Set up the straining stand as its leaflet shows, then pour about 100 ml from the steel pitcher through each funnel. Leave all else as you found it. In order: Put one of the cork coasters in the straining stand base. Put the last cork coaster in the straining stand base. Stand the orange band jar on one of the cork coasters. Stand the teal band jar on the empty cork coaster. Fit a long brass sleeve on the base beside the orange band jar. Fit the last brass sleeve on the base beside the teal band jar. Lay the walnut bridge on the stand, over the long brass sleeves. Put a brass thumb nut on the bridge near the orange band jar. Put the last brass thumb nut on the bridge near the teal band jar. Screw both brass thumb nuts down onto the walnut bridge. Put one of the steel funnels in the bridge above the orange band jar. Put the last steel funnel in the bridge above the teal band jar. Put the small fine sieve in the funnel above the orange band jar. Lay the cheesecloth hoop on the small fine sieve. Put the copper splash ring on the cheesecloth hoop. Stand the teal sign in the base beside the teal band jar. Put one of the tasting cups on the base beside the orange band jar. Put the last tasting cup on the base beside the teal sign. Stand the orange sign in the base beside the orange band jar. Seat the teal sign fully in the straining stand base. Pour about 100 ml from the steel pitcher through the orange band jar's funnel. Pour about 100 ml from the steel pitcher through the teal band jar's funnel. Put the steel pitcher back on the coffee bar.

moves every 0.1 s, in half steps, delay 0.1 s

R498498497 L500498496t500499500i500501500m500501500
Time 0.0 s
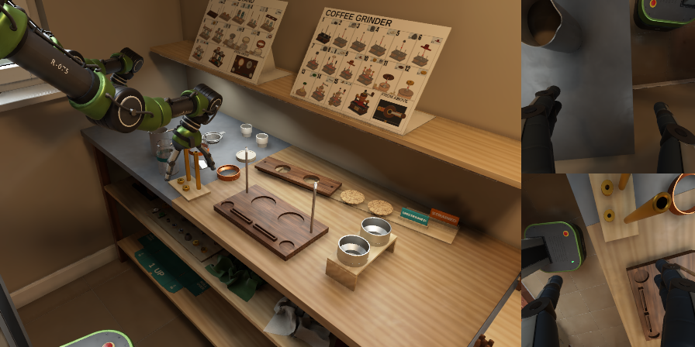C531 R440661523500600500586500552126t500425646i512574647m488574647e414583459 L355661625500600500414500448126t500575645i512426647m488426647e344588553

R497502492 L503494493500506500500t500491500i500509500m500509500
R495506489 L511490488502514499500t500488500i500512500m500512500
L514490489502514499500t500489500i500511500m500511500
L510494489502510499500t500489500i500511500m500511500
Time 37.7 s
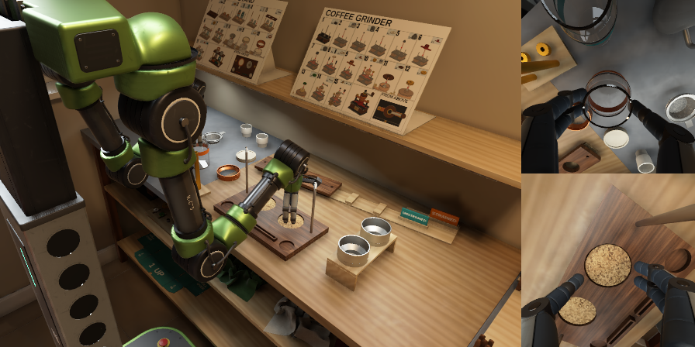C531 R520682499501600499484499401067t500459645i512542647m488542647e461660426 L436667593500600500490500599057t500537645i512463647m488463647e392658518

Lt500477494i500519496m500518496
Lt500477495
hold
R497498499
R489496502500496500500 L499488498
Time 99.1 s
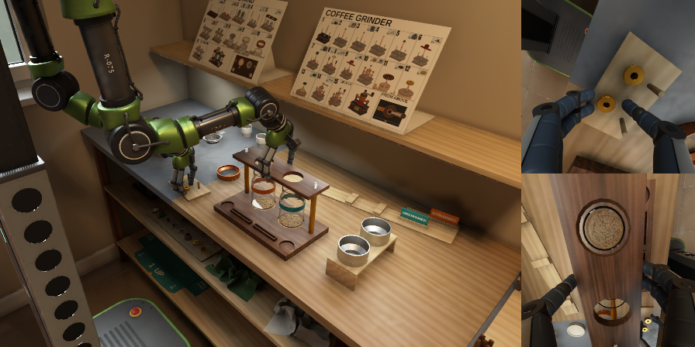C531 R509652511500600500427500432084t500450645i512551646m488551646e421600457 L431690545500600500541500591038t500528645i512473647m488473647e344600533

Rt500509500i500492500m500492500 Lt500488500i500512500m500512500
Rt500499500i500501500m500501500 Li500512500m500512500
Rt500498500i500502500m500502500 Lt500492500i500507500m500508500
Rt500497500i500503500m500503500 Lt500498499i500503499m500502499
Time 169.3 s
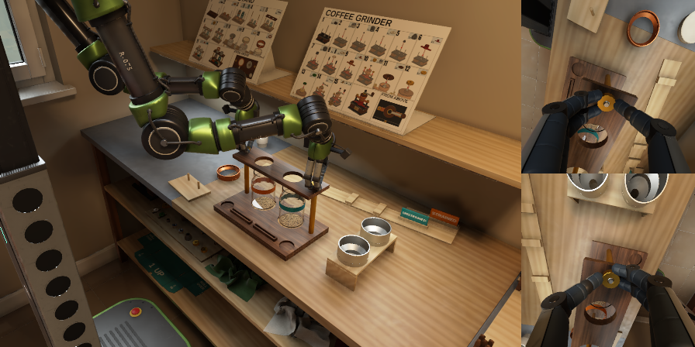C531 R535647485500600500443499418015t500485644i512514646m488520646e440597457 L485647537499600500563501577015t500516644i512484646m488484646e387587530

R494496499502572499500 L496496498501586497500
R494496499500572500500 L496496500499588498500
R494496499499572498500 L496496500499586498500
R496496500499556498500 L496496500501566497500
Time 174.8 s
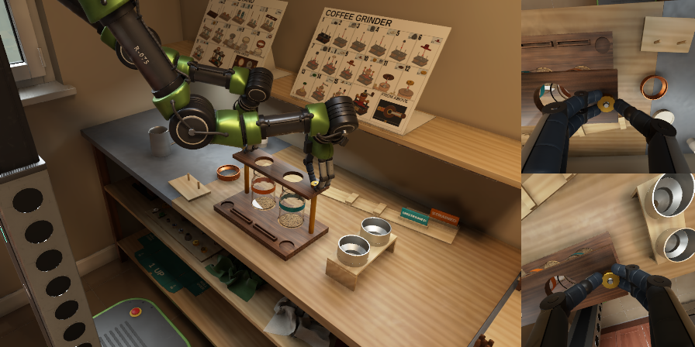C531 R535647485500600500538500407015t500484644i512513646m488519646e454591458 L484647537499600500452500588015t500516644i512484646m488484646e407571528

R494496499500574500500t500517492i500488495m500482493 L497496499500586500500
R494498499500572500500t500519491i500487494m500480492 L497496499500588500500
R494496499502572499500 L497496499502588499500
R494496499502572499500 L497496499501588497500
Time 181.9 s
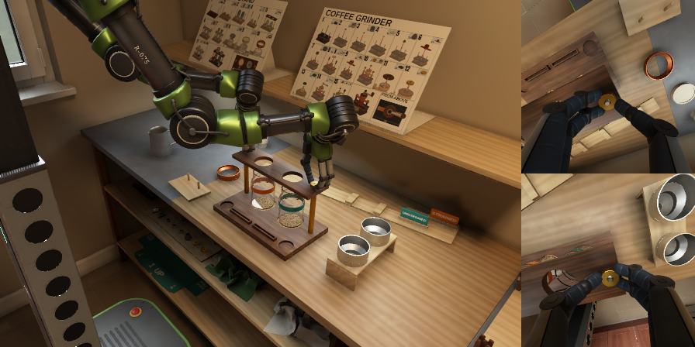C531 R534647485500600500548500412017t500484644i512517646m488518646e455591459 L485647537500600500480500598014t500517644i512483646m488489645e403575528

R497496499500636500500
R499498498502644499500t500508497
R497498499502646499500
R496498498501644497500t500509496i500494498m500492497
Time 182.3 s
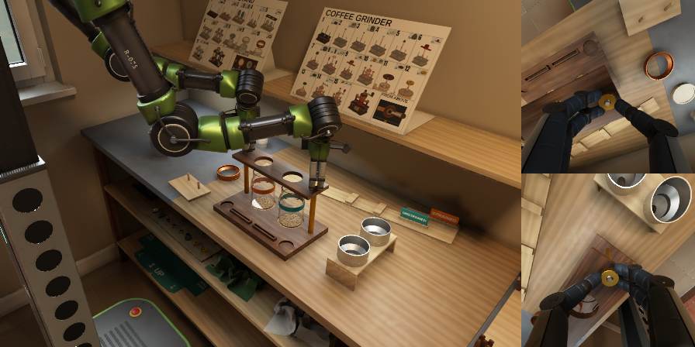C531 R534647485499600499470499405017t500483645i512517646m488518647e442596457 L485647537500600500480500598014t500517644i512483646m488489645e403575528

R496498498501640497500t500511496i500493497m500491497 L494496499500500500500
R497496499501618497500t500512495i500492497m500490496
R497496499501574497500
hold
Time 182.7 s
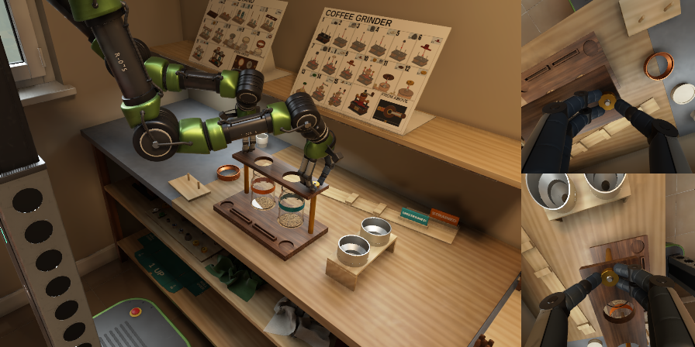C531 R534647484499600500411499453016t500484644i512516646m488517646e434598458 L485647537500600500479500598014t500517644i512483646m488489645e403575528

Rt500511496
Rt500510497i500493498m500491497
Rt500507498i500495499m500493498
Rt500504499i500497499m500496499
R496496500500494500500t500501500i500499500m500499500
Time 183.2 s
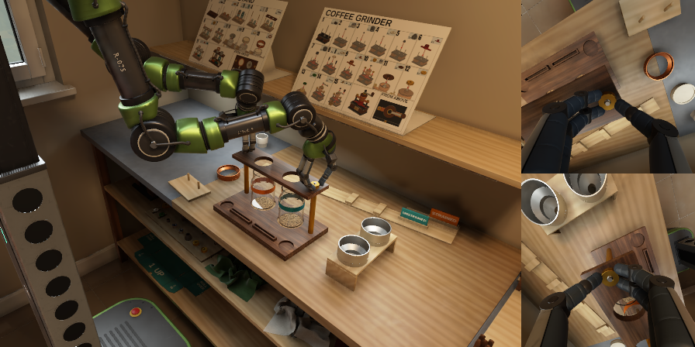C531 R535647484500600500408500460017t500484644i512517646m488518646e434598458 L485647537500600500479500598014t500517644i512483646m488489645e403575528

R494498502500472500500t500499500i500501500m500501500
R494498502500432500500t500498500i500502500m500502500
R495498503500394500500t500499499
R497498502500370500500
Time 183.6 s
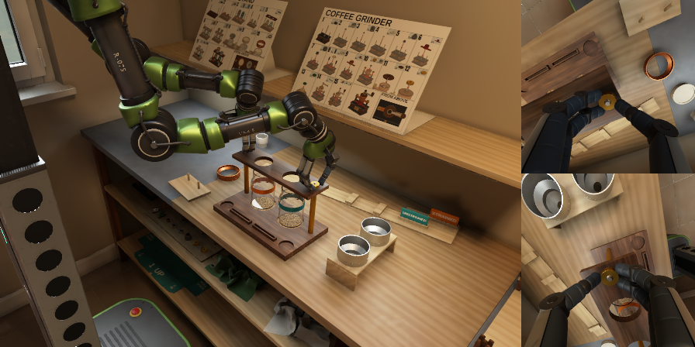C531 R534647485500600500415499447021t500481645i512518646m488519647e434598458 L485647537500600500479500598014t500517644i512483646m488489645e403575528

R497496502502360499500
R497496502502358499500
R497496502502358499500
R496496500502358499500
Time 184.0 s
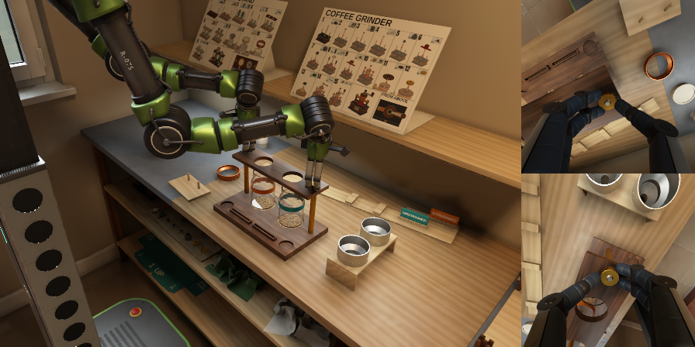C531 R534647485500600499479499402022t500481644i512519646m488520647e444595457 L485647537500600500479500598014t500517644i512483646m488489645e403575528

R496496500503374501500
R494496502501418502500
hold
hold
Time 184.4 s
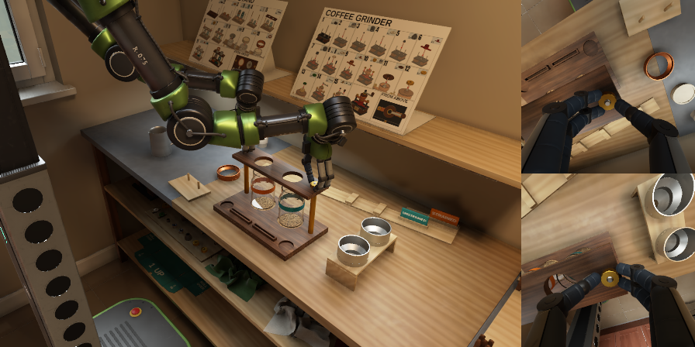C531 R534647485500600500553500415022t500481644i512519646m488521647e457590459 L485647537500600500479500598014t500517644i512483646m488489645e403575528

Rm500499499
R497496499
hold
Rt500499501i500498500m500500499
Rt500502501i500495500m500501500
hold
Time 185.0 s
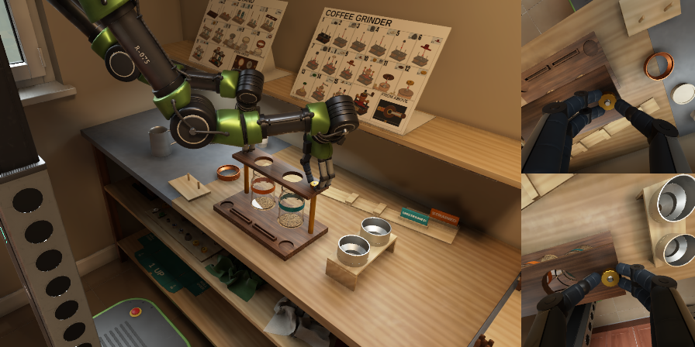C531 R534647485500600500555500416022t500481645i512519646m488521646e457590459 L485647537500600500479500598014t500517644i512483646m488489645e403575528

Rt500503501m500501501
Rt500503499i500496499m500497500 Lt500482493i500524489m500509496
Rt500508496i500493497m500493498
Rt500508496i500492497m500492498
Rt500510496i500491497m500492498
R494496499500502500500t500512495i500490496m500491497
R494496499500526500500t500513495i500489496m500490497
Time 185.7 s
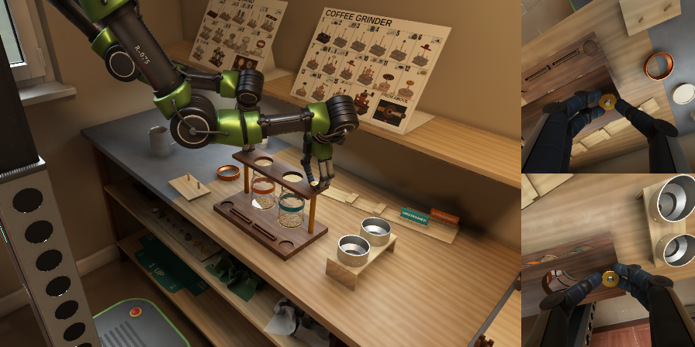C531 R534647485500600500555500416017t500484644i512515646m488519646e457590459 L485647537500600500479500598014t500518644i512484646m488489645e403575528

R497496499500558500500t500514494i500488495m500489496
R497496499500582500500t500516494i500486495m500487496
R496496498502594499500t500518492i500485494m500485495
R496496498502596499500t500520491i500484493m500484494
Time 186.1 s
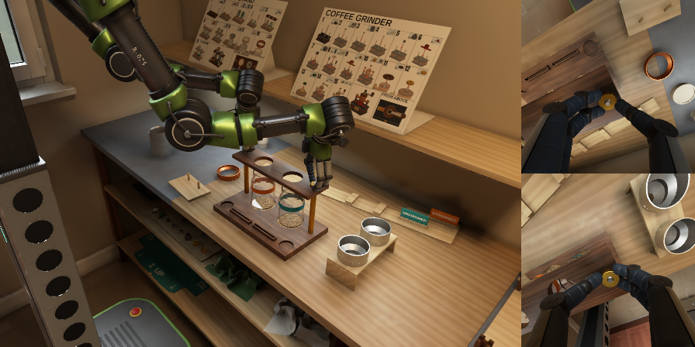C531 R534647485500600499531499405016t500484644i512514646m488519646e453592458 L485647537500600500479500598014t500518644i512484646m488489645e403575528

R496496498502598499500
R494496499500598500500
R494496499499598498500
R494496499499598498500
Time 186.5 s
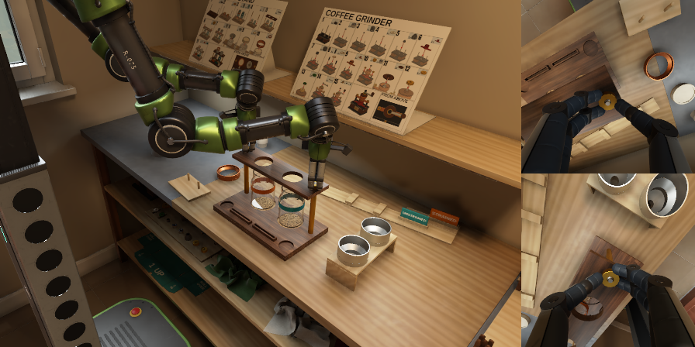C531 R535647485499600500467499406015t500485644i512514646m488519646e442596457 L485647537500600500479500598014t500518644i512484646m488489645e403575528

R494496499501598497500
R493496500502598499500
R493496500501596497500
R493496500501572497500
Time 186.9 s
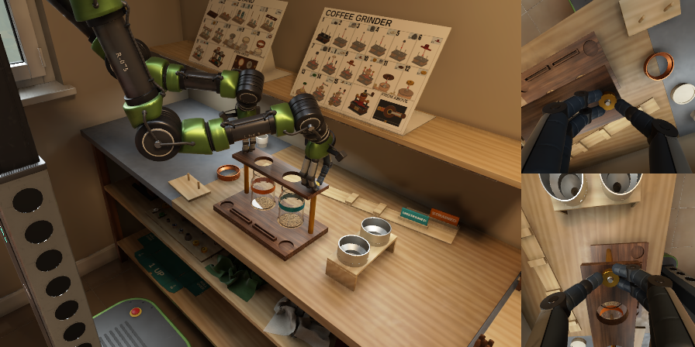C531 R535647484499600499425499434015t500485644i512514646m488519646e436597457 L485647537500600500480500598014t500518644i512484646m488489645e403575528

R494496502501540497500
hold
hold
R495496503500502500500
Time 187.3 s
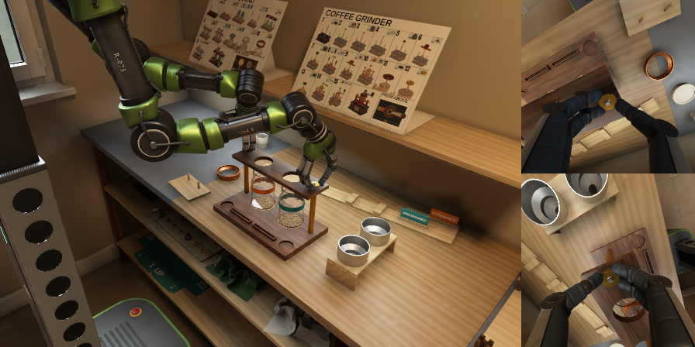C531 R535647484500600500408500460015t500485644i512514645m488519646e434598458 L485647537500600500479500598014t500518644i512484646m488489645e403575528

hold
hold
R496496500500500500500
hold
hold
hold
R496496500
Li500524488m500508497
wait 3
Rt500511495i500492497m500491497 Lt500490496i500514494m500505498
R494496502t500501500i500499500m500499500 Lt500499500i500501500m500501500
R493496504t500499500i500501500m500501500 Lt500501500i500499500m500499500
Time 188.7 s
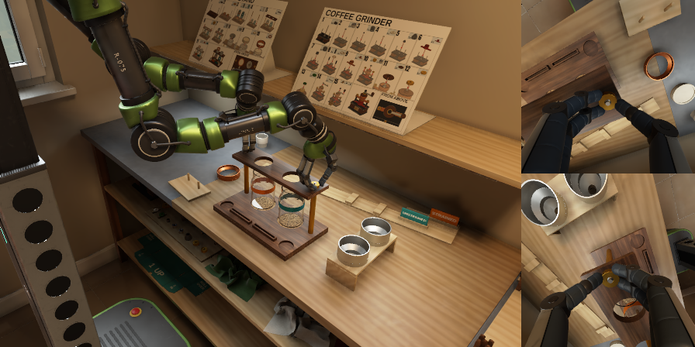C531 R535647484500600500408500460016t500484644i512514646m488519646e434598458 L485647537500600500479500598016t500519644i512483646m488489645e403575528

Rt500498500i500502500m500502500 Lt500502500i500498500m500497500
Rt500497500i500503500m500503500 Lt500503500i500497500m500496500
Rt500493500i500509500m500507500 Lt500506500i500494500m500490500
Rt500482500i500520499m500515500 Lt500507500m500488500
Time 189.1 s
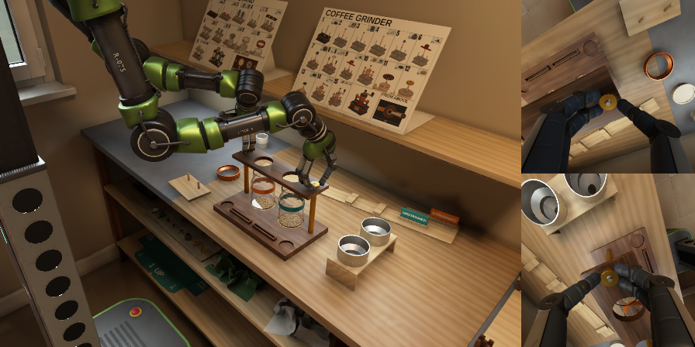C531 R534647484500600500408500460025t500479645i512519646m488523646e434598458 L484647537500600500480500598024t500523645i512479647m488484646e403575528

Rt500476501i500528500m500522501 L497498502t500503501i500496500m500489501
Rt500473500i500528500m500527500 Lm500495501
Rt500478500i500522500m500522500
Rm500513499
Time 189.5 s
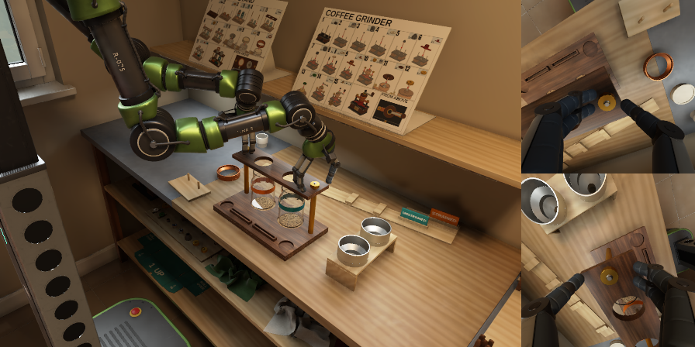C531 R534647485500600500408500460083t500450645i512550647m488550647e434598458 L484647538500600500480500598034t500526646i512475647m488474647e403575528

Ri500506500
hold
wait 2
R497496499
R497492499 L497494499
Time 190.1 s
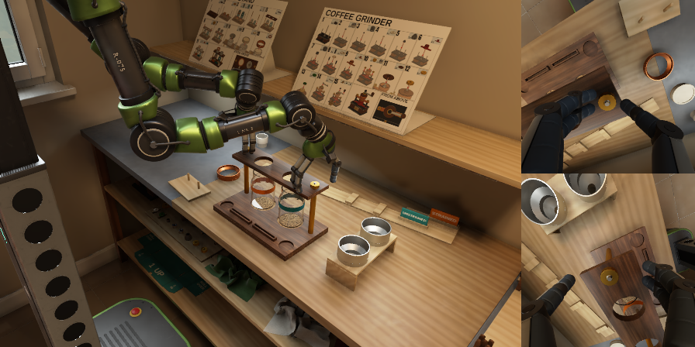C531 R534647484500600500408500460095t500444645i512556647m488556646e434598458 L484647537500600500480500598034t500526646i512475647m488475647e403575528

R497484499 L497484499
R499474491 L497466499
R504466476500496500500 L496448500
R515474450499494503500 L496440500
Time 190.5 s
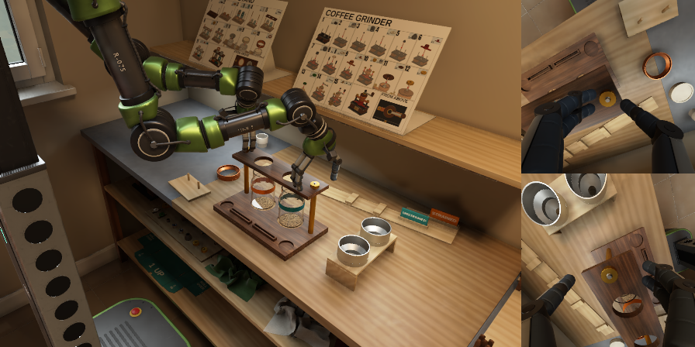C531 R535644483500600500408500460095t500444645i512556647m488556646e434598458 L485642537500600500480500598034t500526646i512475647m488475647e402576528

R529494419499494503500 L496448500
R546522401499500503500 L496462500
R555552398499510503500 L497480499
R564570404500518500500
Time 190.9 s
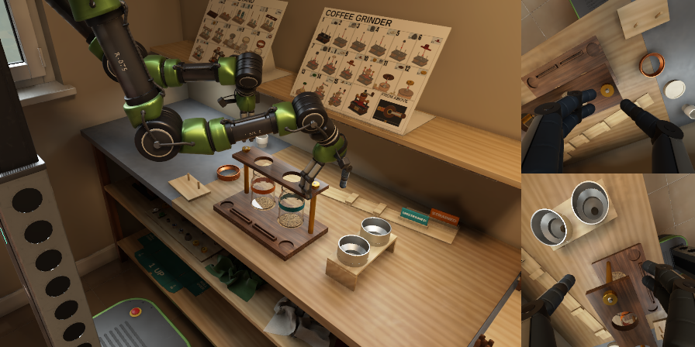C531 R542646468498600500409498459095t500444645i512556647m488556646e441596455 L484635537500600500480500598034t500526646i512475647m488475647e401576528

R564582415501522497500
R559578426500520496500
R549566435498514494500
R536548446
